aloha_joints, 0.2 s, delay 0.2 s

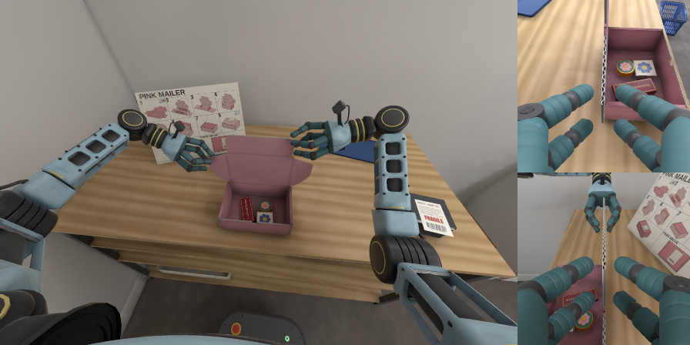R joints 44 5 -3 79 80 -101 31, 544 -39 1070, -5 94 -34, 100 5 0, 17, tips 19 -16 131, 19 17 131, -19 17 131, -19 -17 131. L joints 53 59 -51 79 125 -77 12, 529 240 980, 7 -82 -57, -100 -9 1, 18, tips 19 18 131, 19 -17 131, -19 -18 131, -19 18 131. Torso joints 697. Base. Head 8 48. Camera 132 12 1395, 66 9 -74, 14 -99 0
[0.928, 1.033, -0.889, 1.370, 2.176, -1.346, 0.216, 0.16, 0.019, 0.018, 0.131, 0.019, -0.017, 0.131, -0.019, -0.018, 0.131, -0.019, 0.018, 0.131, 0.765, 0.079, -0.053, 1.375, 1.389, -1.758, 0.532, 0.15, 0.019, -0.016, 0.131, 0.019, 0.017, 0.131, -0.019, 0.017, 0.131, -0.019, -0.017, 0.131, 0.697, 0.000, 0.000, 0.000, 0.139, 0.837]

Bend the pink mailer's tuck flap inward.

[0.910, 0.999, -0.905, 1.396, 2.144, -1.295, 0.244, 0.05, 0.019, 0.011, 0.131, 0.019, -0.009, 0.131, -0.019, -0.012, 0.131, -0.019, 0.011, 0.131, 0.746, 0.048, -0.084, 1.383, 1.361, -1.715, 0.516, 0.02, 0.019, -0.008, 0.131, 0.019, 0.009, 0.131, -0.019, 0.009, 0.131, -0.019, -0.009, 0.131, 0.697, 0.000, 0.000, 0.000, 0.138, 0.837]
